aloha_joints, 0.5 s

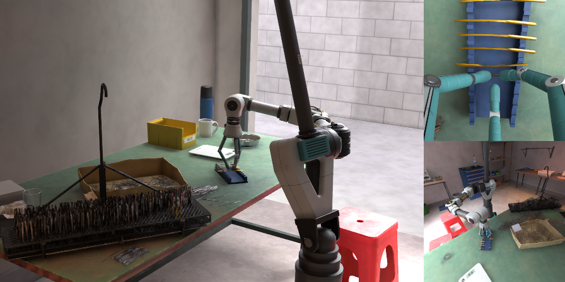R joints 104 46 -76 79 -95 99 -5, 688 -236 45, 1 2 -100, -79 -61 -2, 12, tips 0 -12 199, 11 7 199, -11 7 199. Torso joints 134. Base. Camera -1056 1459 843, 72 -65 -27, -67 -74 1
[1.810, 0.798, -1.330, 1.378, -1.652, 1.724, -0.085, 0.07, 0.000, -0.012, 0.199, 0.011, 0.007, 0.199, -0.011, 0.007, 0.199, 0.134, 0.000, 0.000, 0.000]

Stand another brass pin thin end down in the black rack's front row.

[1.797, 0.782, -1.345, 1.364, -1.675, 1.715, -0.085, 0.07, 0.000, -0.013, 0.199, 0.012, 0.007, 0.199, -0.011, 0.007, 0.200, 0.134, 0.000, 0.000, 0.000]
